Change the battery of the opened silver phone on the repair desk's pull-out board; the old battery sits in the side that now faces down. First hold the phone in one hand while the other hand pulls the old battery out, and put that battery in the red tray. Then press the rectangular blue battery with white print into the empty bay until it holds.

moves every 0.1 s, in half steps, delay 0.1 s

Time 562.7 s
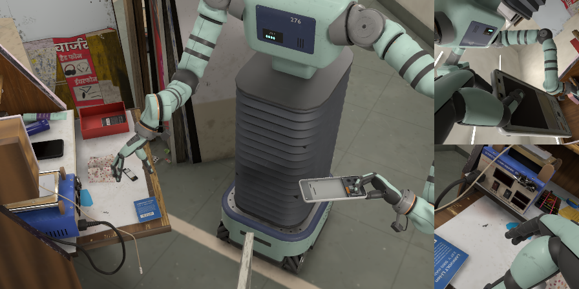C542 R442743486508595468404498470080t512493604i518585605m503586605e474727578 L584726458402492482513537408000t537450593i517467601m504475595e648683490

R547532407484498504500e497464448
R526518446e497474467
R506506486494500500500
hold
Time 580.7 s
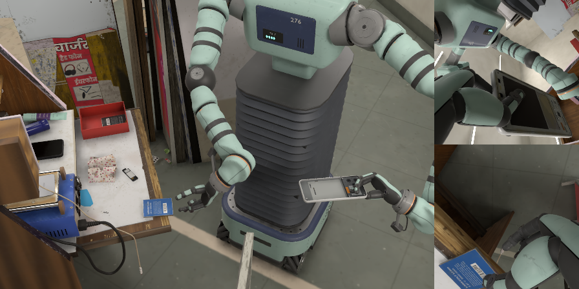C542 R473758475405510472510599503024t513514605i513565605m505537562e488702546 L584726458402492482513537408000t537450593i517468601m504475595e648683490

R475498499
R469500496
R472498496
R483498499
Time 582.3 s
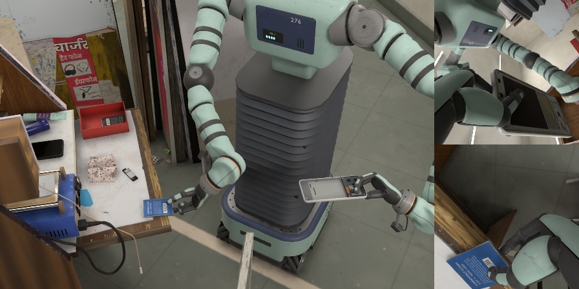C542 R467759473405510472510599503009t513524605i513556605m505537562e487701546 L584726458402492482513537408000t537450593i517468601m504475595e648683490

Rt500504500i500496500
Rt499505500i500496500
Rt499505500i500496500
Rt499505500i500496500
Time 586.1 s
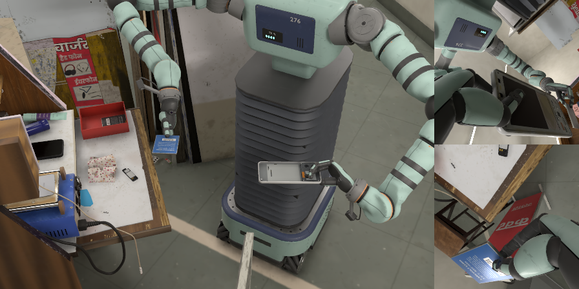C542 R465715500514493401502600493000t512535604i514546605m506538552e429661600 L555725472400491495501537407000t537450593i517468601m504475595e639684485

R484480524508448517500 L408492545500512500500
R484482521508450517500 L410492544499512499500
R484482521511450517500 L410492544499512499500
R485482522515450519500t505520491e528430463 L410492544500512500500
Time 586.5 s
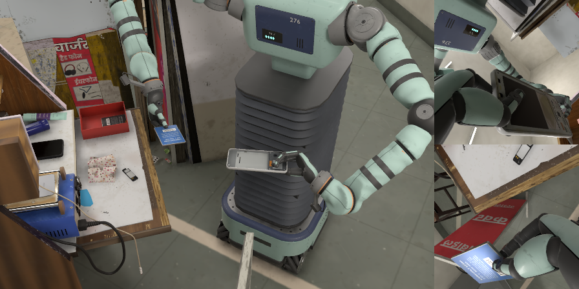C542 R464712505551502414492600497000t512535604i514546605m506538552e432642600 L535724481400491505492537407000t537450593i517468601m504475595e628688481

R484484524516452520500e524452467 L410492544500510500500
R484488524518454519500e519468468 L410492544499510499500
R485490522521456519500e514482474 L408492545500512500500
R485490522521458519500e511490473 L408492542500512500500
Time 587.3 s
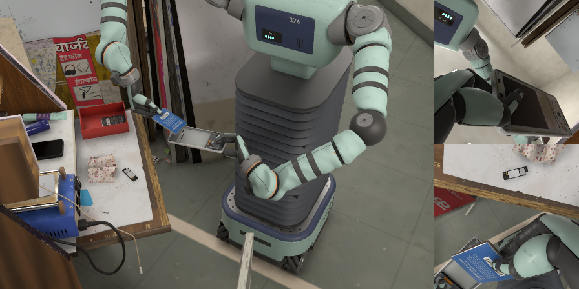C542 R459710517587538469464593511000t513535604i514546605m506538552e438629590 L494722501403491523476537410000t537450593i517468601m504475595e592695482

R495494510511486509500e505502482 L450492525500506500500
L484496509
L501496501
R504496502
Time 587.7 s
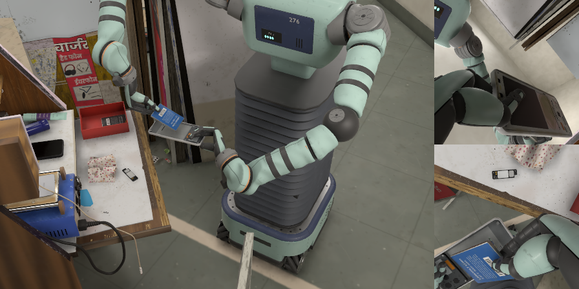C542 R457710520587546483457589514000t513535604i514546605m506538552e439628588 L481721506404491528471537412000t537450593i517468601m504475595e579696486

hold
hold
R503498500
R504500499
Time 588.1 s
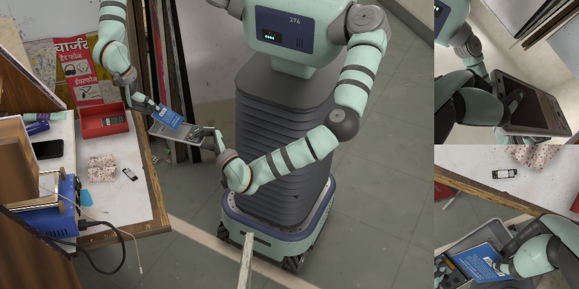C542 R457710520587546483456589514000t513535604i514546605m506538552e439629588 L481721506404491527471537411000t537450593i517468601m504475595e579696486

L504496502
hold
R504496502
hold
R506504500500500494500
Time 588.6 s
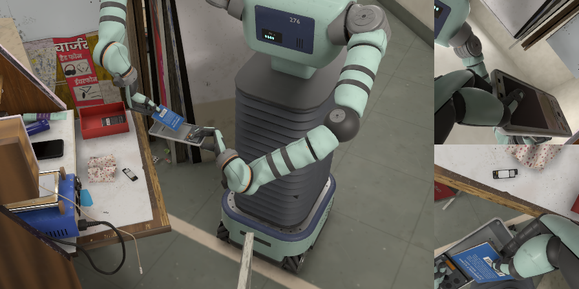C542 R457710519587546483456589514000t513535604i514546605m506538552e439629587 L482721506404492527472537411000t537450593i517468601m504475595e579696486

R509516497500504486500e486536494
R511524495502506482500e483546494
R510526496502506484500e485546492
R511522498500504489500
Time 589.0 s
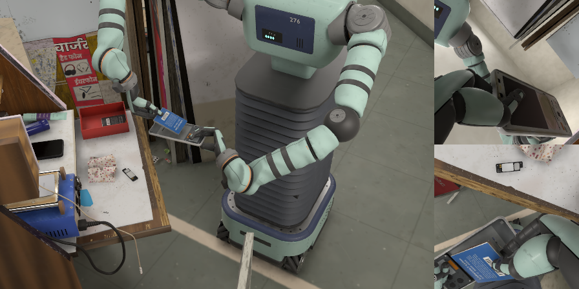C542 R459714518591538481465592516000t513535604i514546605m506538552e437634587 L482721506404492527472537411000t537450593i517468601m504475595e579696486

R513514499499502493500
R514510498t502510496i502490496
R514504498497500500500t499500500i500499500
R510500499498498504500t500499500i500501500
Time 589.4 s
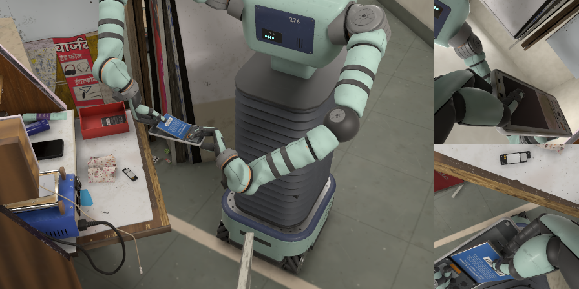C542 R461718517592533480471594517000t513535605i514546605m506538552e436639586 L481721506404492527472537411000t537450593i517468601m504475595e579696486

R507496499500498511500t500499500i499502500
R508494500501498518500t501499500i500502500e504490496
R510494502501498518500t501498500i500502500
R507494502501500518500t500494500i499505500m500499504e503494497
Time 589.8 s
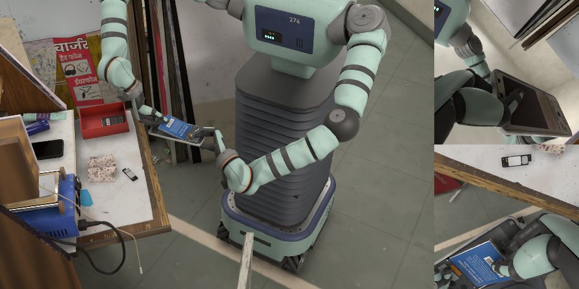C542 R462718517590540481463592516000t513533605i513548606m506538552e436638585 L482721506404492527471537412000t537450593i517468601m504475595e579696486

R506494500501500518500i499506499
R507494499501498518500i499506499m500499507
R508494500501498518500m500500504
R507496502501498518500m500500503e509488489
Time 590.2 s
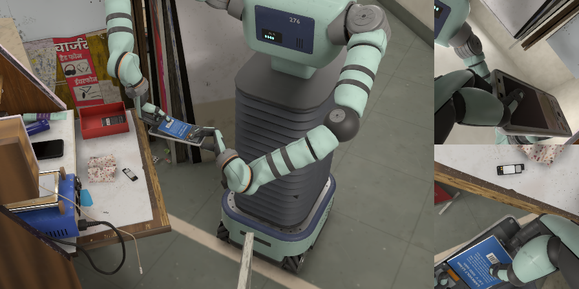C542 R463718517584551482451586516005t513527605i513554605m506537557e438635585 L481721506404492527472537411000t537450593i517468601m504475595e579696486

R507496502502498517500m500500502
R506496500502500517500e507494487
R506496500504500516500i500498501m500500502
R504496502504498516500e506496489
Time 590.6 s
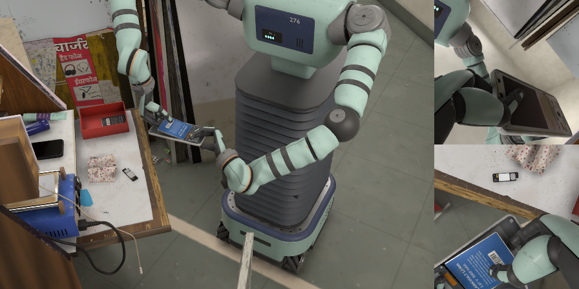C542 R464718517576562483440578517007t513527605i512557605m506537560e439631584 L482721506404491527472537411000t537450593i517468601m504475595e579696486

R504496502502498514500i500497501m499500502
R504498502502500514500i501497500
R504500502504500516500e508498485
R504500502505500514500i500498499
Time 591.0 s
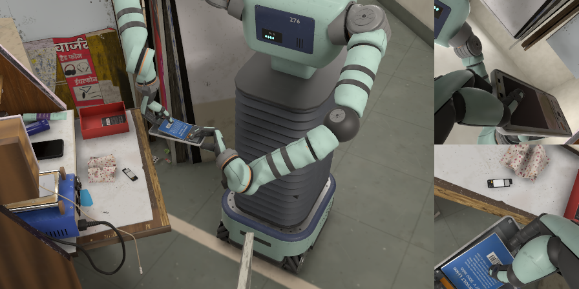C542 R464719517569571485431571518006t513527605i513555606m505536562e441629582 L482721506404491527471537411000t537450593i517468601m504475595e579696486

R504498502504500513500e505502487
R500498503501500513500
R496498504501500513500
R491498505502500511500
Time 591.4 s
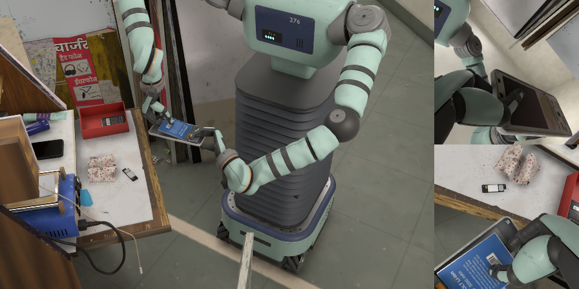C542 R464720517561578487425563519005t513527605i513553605m505536562e442629580 L482721506404491527472537411000t537450593i517468601m504475595e579696486

R488498508504500510500e503502492
R487496510503500509500e497506500
R487490507501502507500e494506505
R487476507500506500500
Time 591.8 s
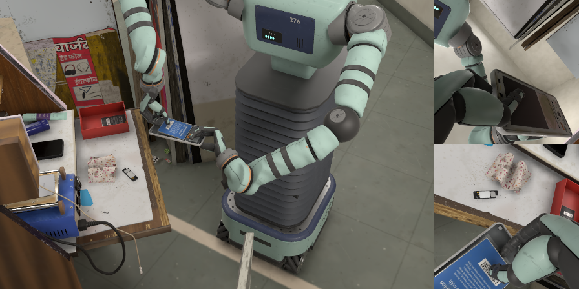C542 R461720518555583489420556521006t513527605i513553605m505536562e443628580 L482721506404491527472537411000t537450593i517468601m504475595e579696486

R487458507499510493500i500499500
R491460505497510491500
R498478504
hold
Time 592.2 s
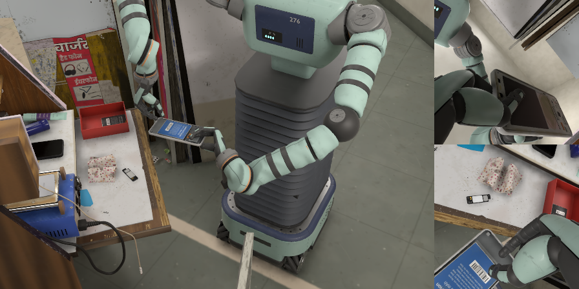C542 R458713519557581485423559525005t513527605i513552605m505536562e441627585 L482721506404492527472537411000t537450593i517468601m504475595e579696486

R503496500 Lt486475479i497524481
hold
hold
hold
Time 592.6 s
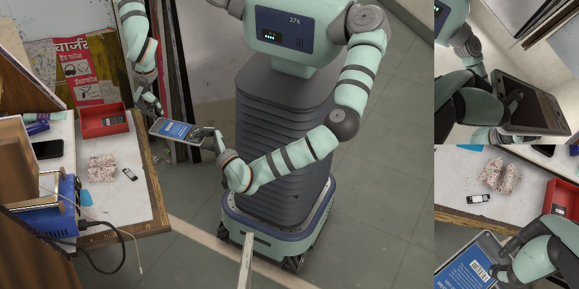C542 R458713519557581484423559525005t513527605i513552605m505536562e441627585 L482721506404492527472537411000t537450593i517467602m504475595e579696486

Rt500496501i500505502m500500504
Rt500485502i500518502m500502517
Rt500472501i502528501m499520536
Rt500468498i502530497m498546538
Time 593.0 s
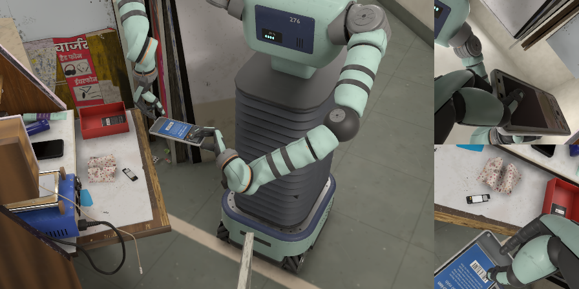C542 R458713519557581484423559525017t513519606i513562607m505536572e441627585 L482721506404492527472537411000t537450593i517467602m504475595e579696486

Rt500475496i505522496m499546526
Ri504511497m500536509
Rm500518500
hold
